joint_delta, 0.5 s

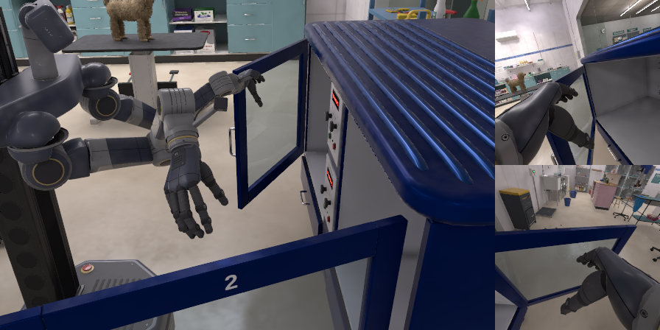R joints -31 84 50 99 -96 -81 47, 484 -409 892, 46 -19 -87, -26 -96 7, 94, tips 15 -9 124, 21 99 126, 4 102 125, -12 102 122, -27 98 105. L joints 39 61 -48 92 -24 -100 80, 594 433 854, 52 43 -73, -6 -84 -54, 96, tips 15 9 124, 21 -102 125, 4 -103 125, -13 -102 122, -28 -101 104. Torso joints 286. Camera 558 -1093 1353, -1 89 -46, 100 0 -2

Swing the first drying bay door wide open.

R500501499499499499500499i500504499m500500500r500500500l499503499 L499514511466495499507501t500500500i500500500m500500500r500501500l500500501 T499
